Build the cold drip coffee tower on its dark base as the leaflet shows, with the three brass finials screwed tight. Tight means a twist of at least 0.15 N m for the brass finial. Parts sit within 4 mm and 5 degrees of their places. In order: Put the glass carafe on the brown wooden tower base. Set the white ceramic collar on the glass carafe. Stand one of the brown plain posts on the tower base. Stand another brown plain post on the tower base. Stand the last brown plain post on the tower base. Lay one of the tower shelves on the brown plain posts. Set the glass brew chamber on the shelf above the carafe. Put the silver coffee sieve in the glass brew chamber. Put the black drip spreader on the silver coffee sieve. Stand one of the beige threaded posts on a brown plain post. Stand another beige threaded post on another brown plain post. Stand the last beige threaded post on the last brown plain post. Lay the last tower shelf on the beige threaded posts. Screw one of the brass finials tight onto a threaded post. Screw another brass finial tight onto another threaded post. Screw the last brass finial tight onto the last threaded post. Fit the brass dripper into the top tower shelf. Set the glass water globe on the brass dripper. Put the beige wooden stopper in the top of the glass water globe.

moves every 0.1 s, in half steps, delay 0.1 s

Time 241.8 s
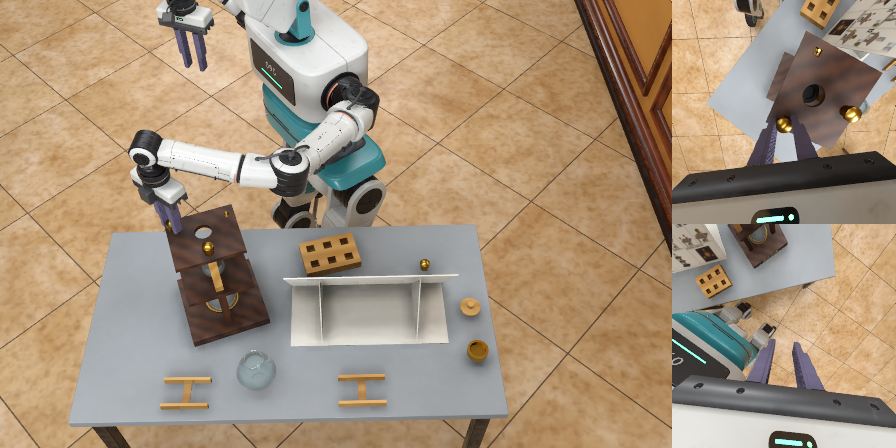C551 R396789617500600500406500534032e374737687 L390826514500600500573500432027e463773509

L500510500500600500500
L500510498500562500500
L500510498500522500500
hold
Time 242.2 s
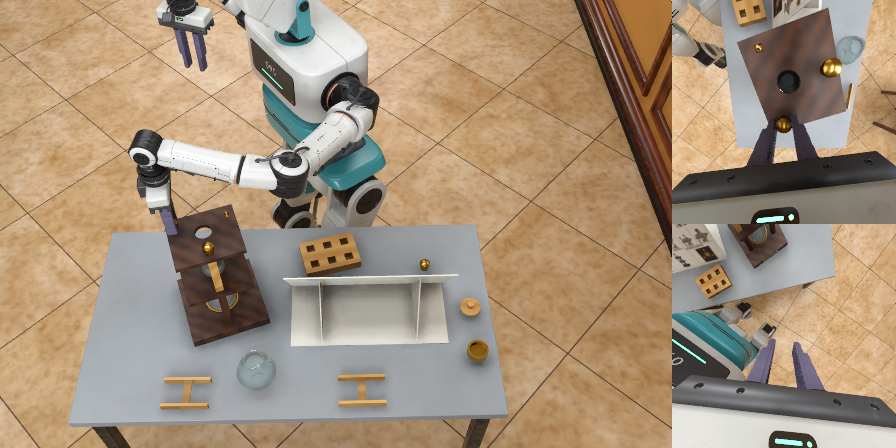C551 R396789617500600500406500534032e374737687 L390826514500600500514500401027e463774509

hold
L500500500
hold
hold
hold
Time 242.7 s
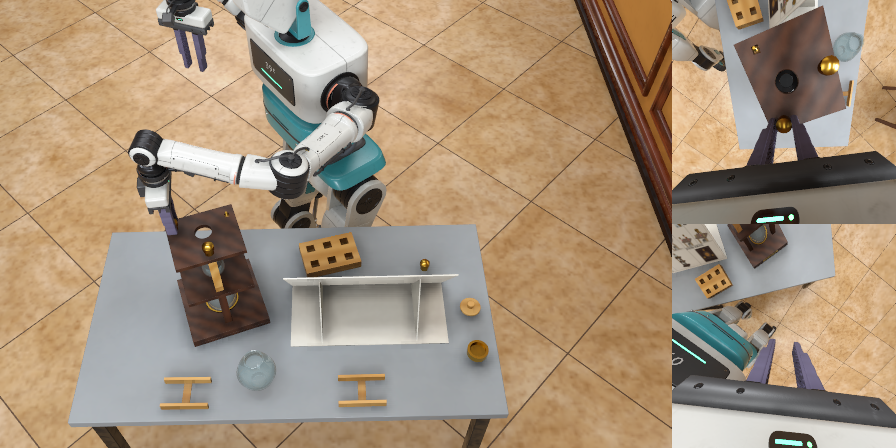C551 R396789617500600500406500534032e374737687 L390826514500600500514500401027e463774509

L500502500500500500515
L498502500500500500513
hold
hold
hold
